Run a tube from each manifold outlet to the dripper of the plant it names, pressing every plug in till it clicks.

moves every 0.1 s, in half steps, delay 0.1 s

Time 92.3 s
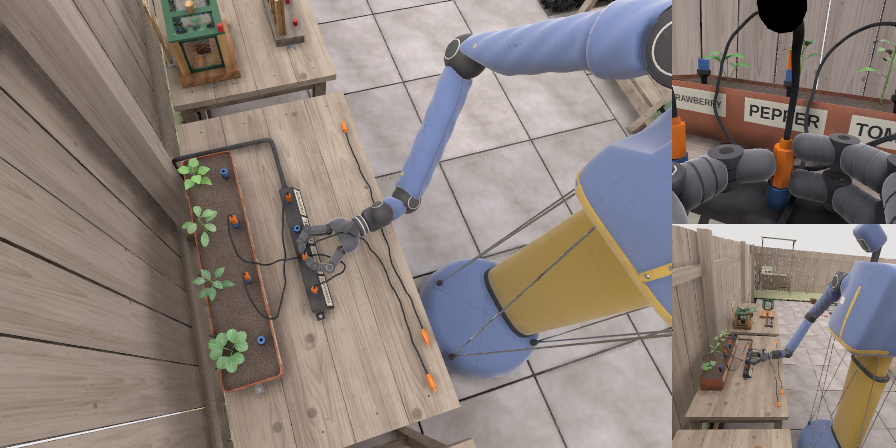C568 R490772332414506449449495586009t500483658i515515659m485514660e600705457

R504536499502500498500
R500500498500500500500
R500500498500500500500
hold
R502502498500500500500
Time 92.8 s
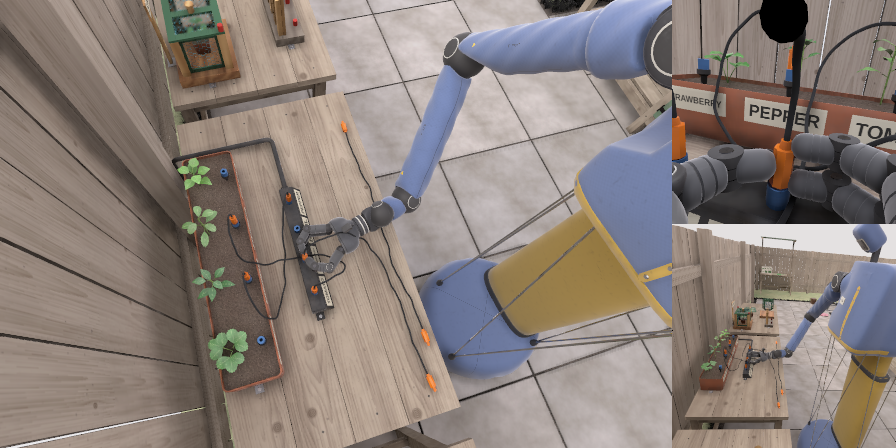C568 R490772332414507449449495586008t500483658i515515659m485513660e600705458

hold
hold
R504498499
R504496499
R505496497500500500500
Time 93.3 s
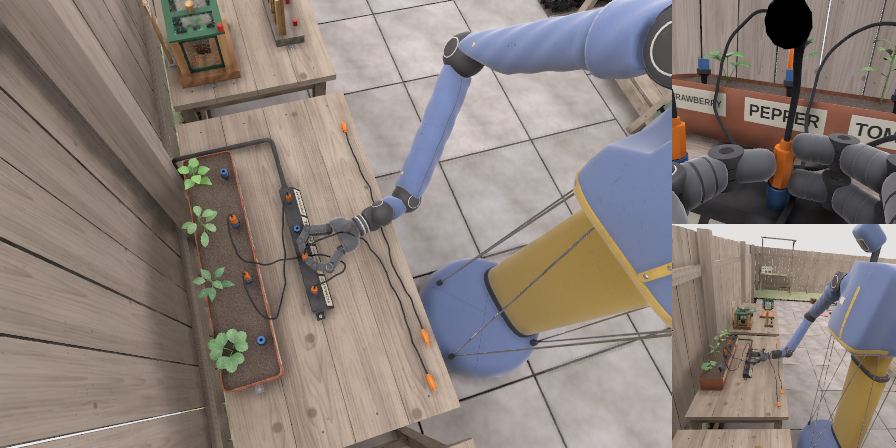C568 R490772332414507449449495586008t500483658i515515659m485513660e600705458

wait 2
R504498499t500520487i500483491m500482490
R504500499t500510494i500493496m500493495
Rt500496500i500505500m500506499
Rt500492501i500509501m500510500
R502500498t500490501i500509500m500511500
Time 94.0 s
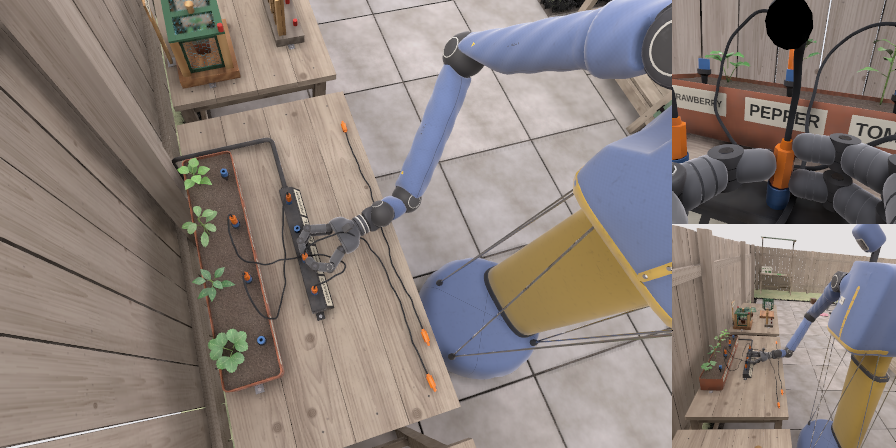C568 R490772332414507449449495586013t500482658i515517660m485516660e600705458

Ri500508501
Rt500497500i500503500m500503500
Ri500500499
R511494504t500501500i500499500m500499500
R528488512i500499500
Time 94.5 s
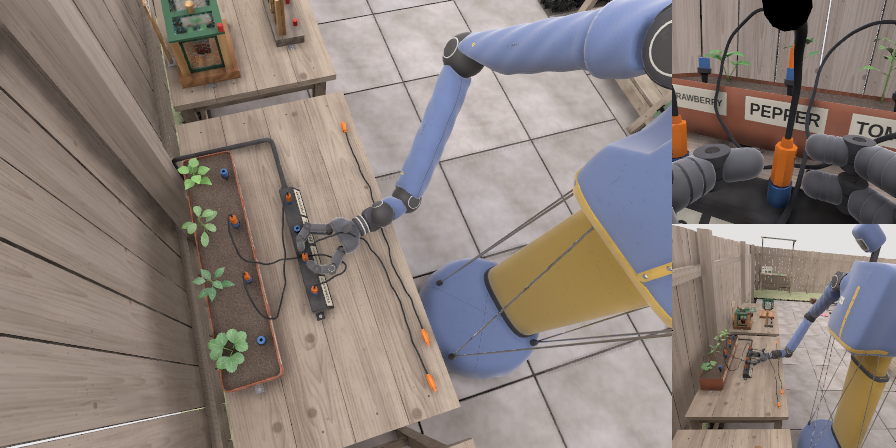C568 R490772332414507449449495586029t500473659i515525660m485525660e601705458

R542484535499496504500
R547482569500494510500e514456552
R538468595504488519500e505434564
R518442604509480528500e492414572
R507416589513470535500e475396573
